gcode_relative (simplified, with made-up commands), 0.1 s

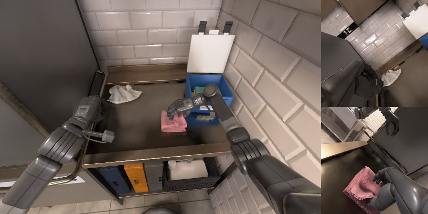R 542 -139 897, 11 30 -95, -6 95 29, 49, tips 15 16 124, 21 80 125, 4 80 125, -13 78 122, -28 79 110. L 463 179 1077, 61 -5 -79, -79 7 -61, 19, tips 15 -30 124, 21 -64 125, 4 -64 125, -13 -64 122, -28 -65 109. Base. Head -6 46. Camera 73 -8 1475, 69 -7 -72, -10 -100 0

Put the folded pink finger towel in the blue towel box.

T1 G91 G1 X0.0 Y0.5 Z-0.2 A-1.8 B0.4 C-0.2 S54.9
